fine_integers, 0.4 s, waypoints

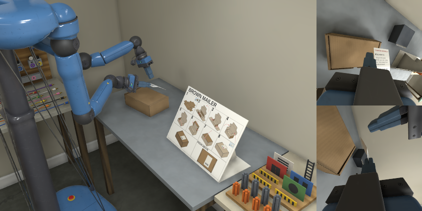R 582 -132 988, 87 -40 -29, 32 -1 95, 0. L 665 -68 993, 15 -34 -93, -2 -94 34, 0. Base. Camera -530 -1438 1803, 59 65 -49, 72 -69 -6
58160,-13199,98754,15601,11385,6988,38,66542,-6820,99290,27894,120,2153,0,0,0,0

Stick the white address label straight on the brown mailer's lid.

57031,-6921,95729,15718,12128,6865,181,66449,-7041,98828,27889,101,2185,37,5,-6,0
